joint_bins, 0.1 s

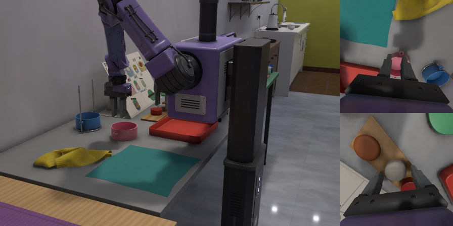R joints 143 85 18 115 -70 -84 -8, 406 -410 40, 0 0 -100, -87 49 0, 77. L joints 145 8 39 121 -28 -49 -13, 382 59 131, 0 0 -100, 100 1 0, 27. Torso joints 733. Base. Camera -354 1262 577, 38 -88 -30, -92 -40 1

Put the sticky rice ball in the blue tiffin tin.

128 128 127 128 127 128 128 209 128 129 128 128 128 127 126 73 128 128 128 128
